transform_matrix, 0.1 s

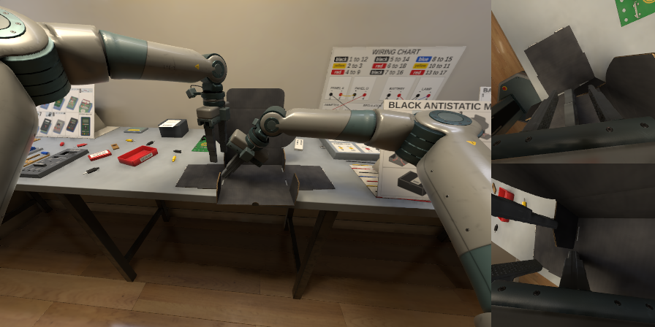R 625 73 18, 15 58 -80, -3 -80 -59, 0. L 650 94 87, -3 -1 -100, 95 -32 -3, 68. Base. Head 0 32. Camera 140 0 364, 85 0 -53, 0 -100 0
right matrix: 0.988 -0.030 0.154 0.625 -0.115 -0.804 0.584 0.073 0.106 -0.594 -0.797 0.018; gripper: 0.000
left matrix: 0.322 0.946 -0.030 0.650 0.947 -0.322 -0.005 0.094 -0.014 -0.026 -1.000 0.087; gripper: 0.068
base: 0.000 0.000 0.000
head: 0.001 0.557

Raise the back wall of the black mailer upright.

right matrix: 0.986 -0.031 0.162 0.627 -0.120 -0.810 0.574 0.069 0.113 -0.585 -0.803 0.019
left matrix: 0.331 0.941 -0.072 0.646 0.943 -0.332 0.005 0.096 -0.019 -0.069 -0.997 0.074
